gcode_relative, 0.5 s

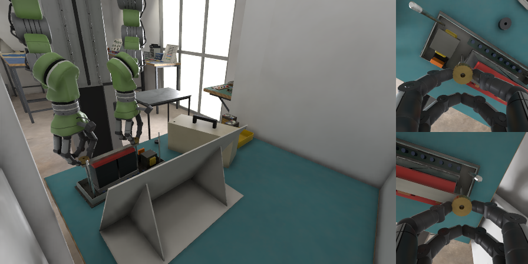R 470 -235 139, 0 0 -100, 38 -92 0, 21, tips 18 -18 146, 18 18 146, -18 5 141, -18 -5 141. L 460 -58 140, 0 0 -100, 54 -84 0, 21, tips 18 19 146, 18 -18 146, -18 -6 141, -18 5 141. Base. Camera 1054 -349 494, -59 67 -45, 72 69 7

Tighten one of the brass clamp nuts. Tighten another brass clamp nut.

T1 G91 G1 X-0.2 Y11.9 Z-0.5 A-0.3 B-0.5 C-40.8 S4.9
T1 M100 (thumb) -0.5 2.4 -0.8
T1 M100 (index) 0.0 -3.0 -2.0
T1 M100 (middle) 0.0 -0.4 2.5
T1 M100 (ring) 0.0 0.8 2.2
T2 G91 G1 X-2.4 Y12.4 Z0.5 A0.1 B0.0 C-41.1 S5.3
T2 M100 (thumb) 0.1 -5.3 -3.1
T2 M100 (index) 0.0 5.1 -5.2
T2 M100 (middle) 0.0 3.6 -1.5
T2 M100 (ring) 0.0 -3.8 -1.2
